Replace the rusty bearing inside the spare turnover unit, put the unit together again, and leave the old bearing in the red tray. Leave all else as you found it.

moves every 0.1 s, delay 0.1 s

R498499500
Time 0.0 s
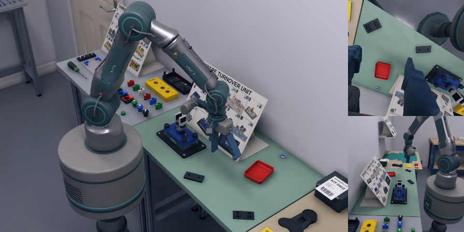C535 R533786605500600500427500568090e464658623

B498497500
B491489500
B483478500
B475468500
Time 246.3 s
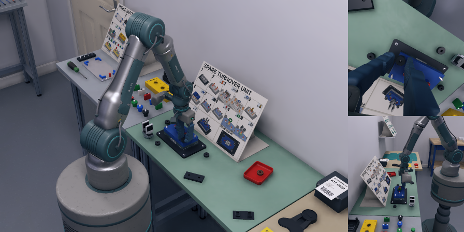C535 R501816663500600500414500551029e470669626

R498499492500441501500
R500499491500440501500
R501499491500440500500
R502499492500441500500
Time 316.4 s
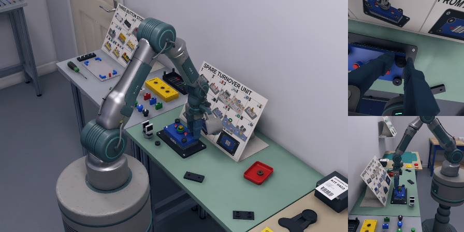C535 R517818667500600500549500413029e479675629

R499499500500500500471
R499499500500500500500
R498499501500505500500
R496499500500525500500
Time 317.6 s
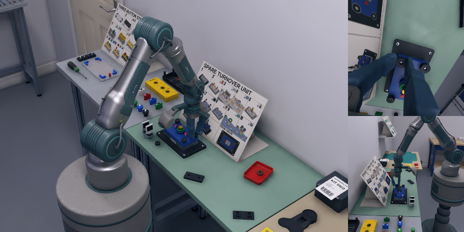C535 R513818669500600499407500463023e477675630

R498499505501559500500
R499499505501560499500
R500499504501560499500
R501499503500560499500
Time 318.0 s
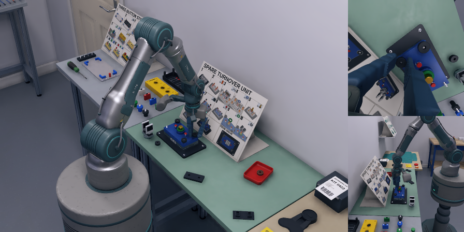C535 R514818672499600500413500550023e477675631

R502499503500560499500
R503499501500559499500
R503499500500555499500
R501499499499535499500
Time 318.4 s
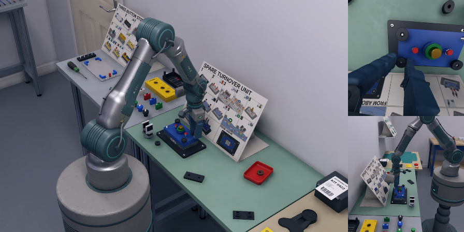C535 R516818673499600501482499598023e478676631

R499499499499513499500
hold
R497499499
R497499499499500500510
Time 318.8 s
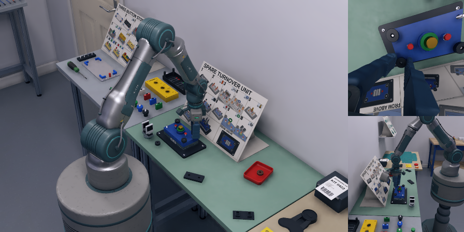C535 R516818673500600501494499600023e478676631

R497499500499500500506
R496499501499495500500
R496497500500474499500
R494496499500452500500
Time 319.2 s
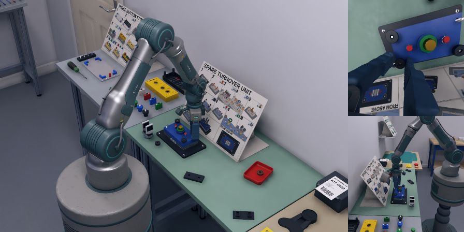C535 R515818673500600500478500598029e478676632

R493495497500442500500
R494495495500440500500
R495495493500440500500
R496495492500441501500
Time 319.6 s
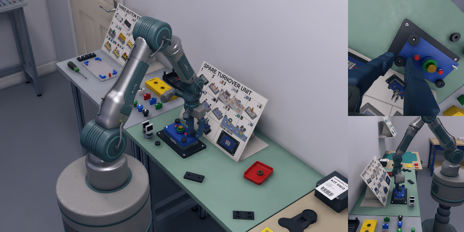C535 R513816672501600500411500545029e476674630

R498497492499441501500
R500498492499440500500
R501499492500440500500
R502499492500441501500
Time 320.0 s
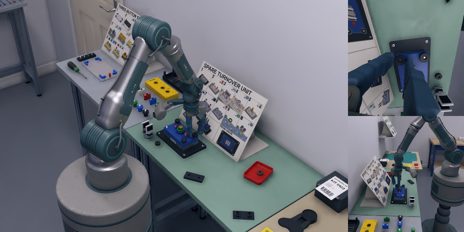C535 R512816669500600500409500458029e476673628

R504501493500441500500
R506502495500440500500
R506503496500440500500
R506503498500441499500
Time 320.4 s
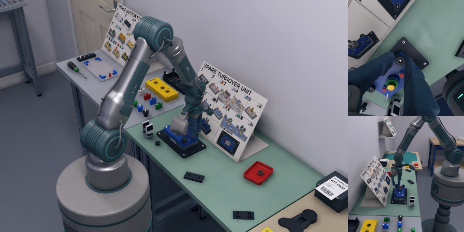C535 R515817667499600501476500403029e478674628

R506502500500441499500
R506502502500444499500
R504501502500465500500
R500500500500488500500
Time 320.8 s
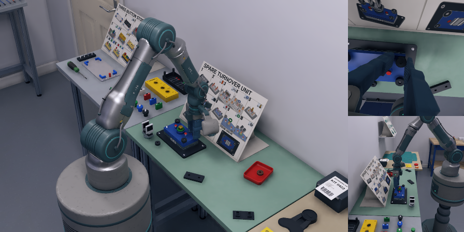C535 R517818667499600500548500412029e480675629

hold
hold
hold
hold
R499499500500500500471
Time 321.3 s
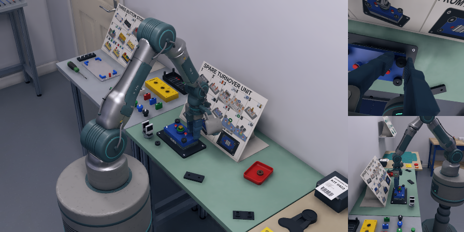C535 R517818667500600500549500413029e479675629

R499499500500504500500
R497499500500525499500
R494499499500547499500
R493499500500558500500
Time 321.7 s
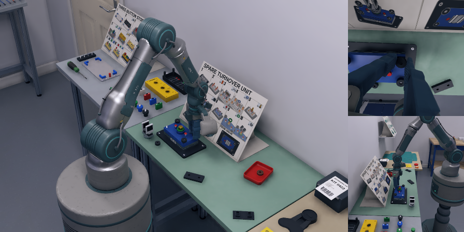C535 R516818667501600500515500401022e479675629

R493499501500560500500
R493499502501560500500
R494499503501560500500
R494499504501560500500
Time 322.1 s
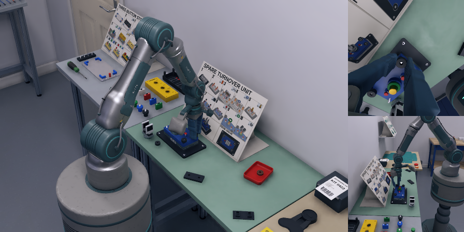C535 R514818668501600499432500427022e477675630

R495499504501559500500
R497499505501559500500
R498499505501560500500
R499499505501560499500
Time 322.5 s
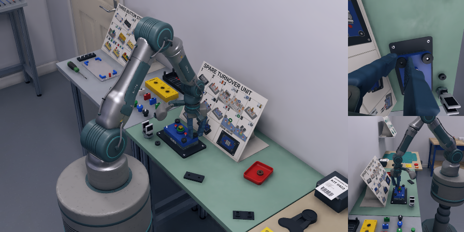C535 R513818670500600499400500507022e477675631

R500498504501559499500
R501498504500559499500
R502498503500560499500
R503498502500560499500
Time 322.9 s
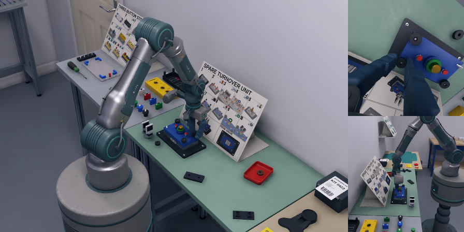C535 R515818672500600500443500582022e478676631

R503498501500556499500
R501498500500535499500
R499498500500513499500
hold
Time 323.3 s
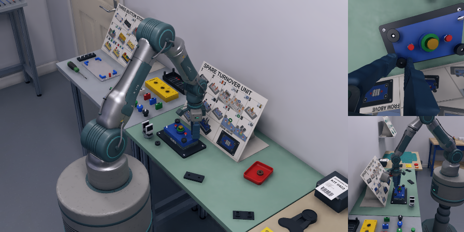C535 R516818673500600500494500600022e478676631

hold
R497498501500500500510
R497498501499495500507
R495497501499475500500
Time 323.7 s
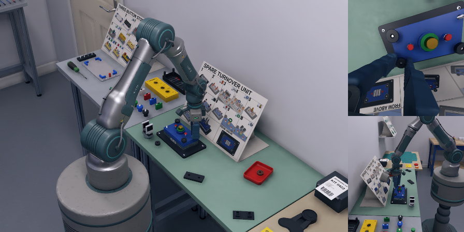C535 R515818673500600500491500600032e478676632

R494496500500453501500
R493495497501442501500
R494494494500440500500
R495495493500440500500
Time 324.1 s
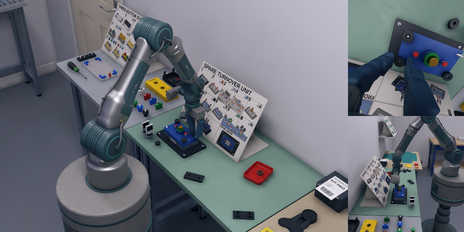C535 R513817672501600500423500564029e476674631

R496495493500440501500
R498497492500440501500
R500498492500440500500
R501499492500441500500
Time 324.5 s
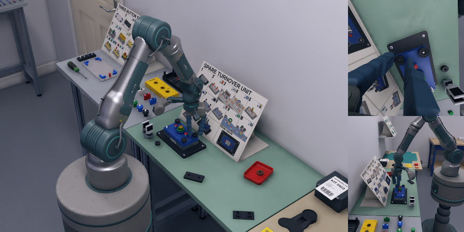C535 R512816669500600501402500480029e476673629

R502499492499441500500
R504500493499440500500
R505502495500440500500
R506503496500441500500
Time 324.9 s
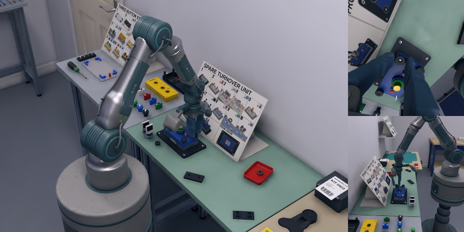C535 R514816667500600500455500411029e477673628

R507503498500441500500
R507503500500440499500
R506502502500444499500
R502500501500465499500
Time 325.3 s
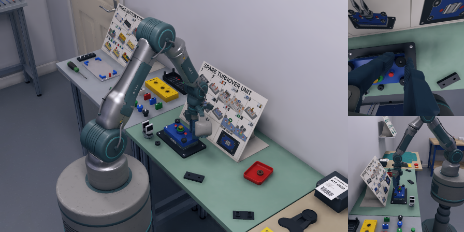C535 R517818667500600500539500408029e479675629

R500499500500488500500
hold
hold
R499499500500501499471
